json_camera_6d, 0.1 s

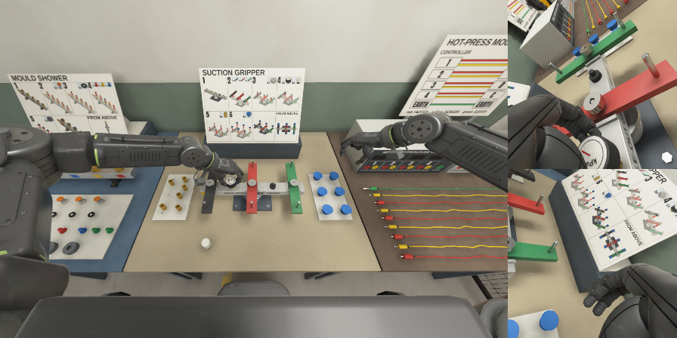R 327 -40 570, 0 62 79, -64 -60 47, 40, tips 13 13 105, 20 65 106, 5 65 105, -9 34 55, -18 33 50. L -84 48 621, -2 62 79, -95 23 -21, 35, tips 16 -16 104, 20 -63 105, 5 -64 105, -8 -34 50, -18 -33 45. Base. Head 0 52. Camera 648, 0 -61 -79
{"right": {"position": [0.327, -0.040, 0.570], "rotation": [-0.765, 0.506, -0.399, -0.644, -0.604, 0.469], "gripper": 0.040, "thumb": [0.013, 0.013, 0.105], "index": [0.020, 0.065, 0.106], "middle": [0.005, 0.065, 0.105], "ring": [-0.009, 0.034, 0.055], "little": [-0.018, 0.033, 0.050]}, "left": {"position": [-0.084, 0.048, 0.621], "rotation": [0.305, 0.752, -0.584, -0.952, 0.227, -0.205], "gripper": 0.035, "thumb": [0.016, -0.016, 0.104], "index": [0.020, -0.063, 0.105], "middle": [0.005, -0.064, 0.105], "ring": [-0.008, -0.034, 0.050], "little": [-0.018, -0.033, 0.045]}, "base": [0.000, 0.000, 0.000], "head": [-0.002, 0.909]}

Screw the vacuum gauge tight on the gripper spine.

{"right": {"position": [0.326, -0.040, 0.570], "rotation": [-0.765, 0.506, -0.399, -0.645, -0.604, 0.469], "gripper": 0.040, "thumb": [0.013, 0.013, 0.105], "index": [0.020, 0.066, 0.105], "middle": [0.005, 0.065, 0.105], "ring": [-0.009, 0.034, 0.055], "little": [-0.017, 0.033, 0.050]}, "left": {"position": [-0.084, 0.045, 0.621], "rotation": [-0.229, 0.768, -0.598, -0.973, -0.185, 0.135], "gripper": 0.020, "thumb": [0.012, -0.028, 0.102], "index": [0.020, -0.059, 0.105], "middle": [0.005, -0.059, 0.104], "ring": [-0.008, -0.035, 0.048], "little": [-0.018, -0.034, 0.043]}, "base": [0.000, 0.000, 0.000], "head": [0.001, 0.907]}
